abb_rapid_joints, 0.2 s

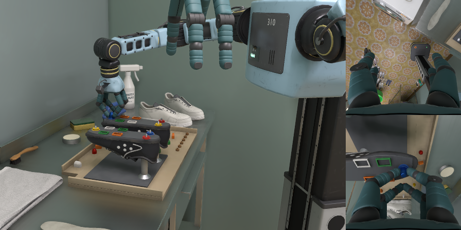R joints 74 55 -84 90 76 -92 64, 494 -324 1074, -8 -15 -98, 88 -48 0, 9, tips 18 -12 129, 19 13 130, -19 5 127, -19 -5 127. L joints -10 128 20 93 -52 93 -75, 431 389 1361, 0 0 -100, 0 -100 0, 112, tips 19 66 131, 19 -66 131, -19 -66 131, -19 66 131. Torso joints 889. Base. Camera 574 853 1413, -23 -93 -28, -97 23 3
T_ROB_R: MoveAbsJ [74.4,54.6,-83.8,89.9,76.4,-92.1,64.2], vmax, fine, tool0;
T_ROB_R: g_MoveTo 9.3;
T_ROB_R: Set_thumb [18.4,-12.3,129.0];
T_ROB_R: Set_index [18.6,13.2,130.3];
T_ROB_R: Set_middle [-18.6,4.5,127.1];
T_ROB_R: Set_ring [-18.6,-4.7,127.1];
T_ROB_L: MoveAbsJ [-10.3,128.2,20.1,93.5,-52.1,93.4,-74.8], vmax, fine, tool0;
T_ROB_L: g_MoveTo 111.7;
T_ROB_L: Set_thumb [18.6,66.1,131.0];
T_ROB_L: Set_index [18.6,-66.1,131.0];
T_ROB_L: Set_middle [-18.6,-66.1,131.0];
T_ROB_L: Set_ring [-18.6,66.1,131.0];
Set_torso [889.4];
Set_base [0.0,0.0,0.0];

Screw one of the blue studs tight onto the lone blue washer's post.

T_ROB_R: MoveAbsJ [74.7,54.8,-84.0,89.7,78.0,-92.8,72.7], vmax, fine, tool0;
T_ROB_R: g_MoveTo 0.0;
T_ROB_R: Set_thumb [18.9,16.6,111.6];
T_ROB_R: Set_index [18.6,-29.1,96.6];
T_ROB_R: Set_middle [-18.6,-29.1,99.3];
T_ROB_R: Set_ring [-18.6,29.0,99.3];
T_ROB_L: MoveAbsJ [-10.0,128.1,20.1,93.7,-52.1,93.5,-74.7], vmax, fine, tool0;
Set_base [-0.1,-0.1,0.0];
